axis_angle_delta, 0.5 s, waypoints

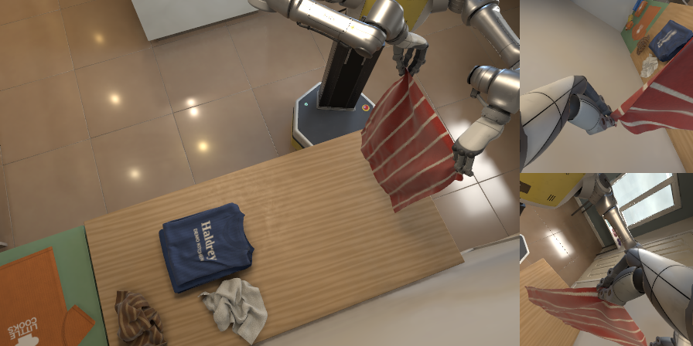R 484 -26 1481, 39 17 -91, -48 88 -4, 0, tips 17 41 135, 27 51 135, 7 53 137, -11 51 132. L 790 110 1482, 45 21 -87, -60 79 -13, 0, tips 17 -40 134, 23 -54 135, 6 -47 133, -11 -51 131. Base. Camera 1183 -420 2459, -33 -2 -94, -7 100 0

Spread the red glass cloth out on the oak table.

right position: 0.1 -0.3 0.0; rotation: 0.99 0.07 -0.12 0.1; gripper: 0.0; thumb: 0.3 2.5 -1.0; index: -0.5 -1.2 -0.5; middle: -0.1 -0.9 -0.5; ring: 0.0 0.0 0.0
left position: 0.1 -0.3 0.0; rotation: 1.00 0.09 0.04 0.1; gripper: 0.0; thumb: 0.2 -2.1 -0.9; index: -0.1 1.4 -0.5; middle: 0.0 0.2 -0.1; ring: 0.0 -0.1 0.0
base: 0.0 0.0 0.0
